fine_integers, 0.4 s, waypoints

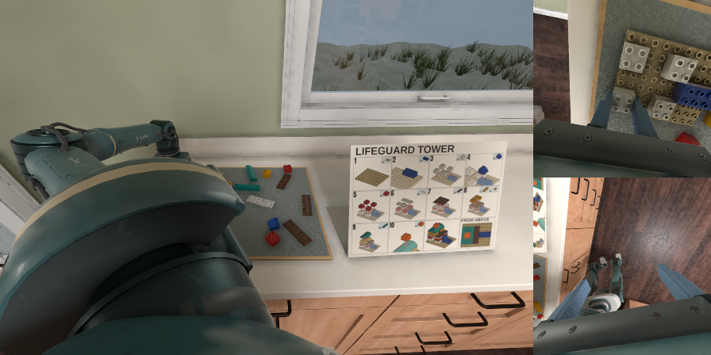R 384 -272 465, 0 0 -100, 0 -100 0, 110. L 114 739 37, 0 0 -100, 83 -56 0, 31. Base. Head 57 37. Camera 76 73 498, 43 67 -60, 84 -54 0
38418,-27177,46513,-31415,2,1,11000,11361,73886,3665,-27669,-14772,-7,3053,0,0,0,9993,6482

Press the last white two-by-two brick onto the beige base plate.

38408,-27187,46459,-31416,9,4,11000,11193,73994,2665,-27707,-14642,-26,2,35,-7,-7,9988,6481
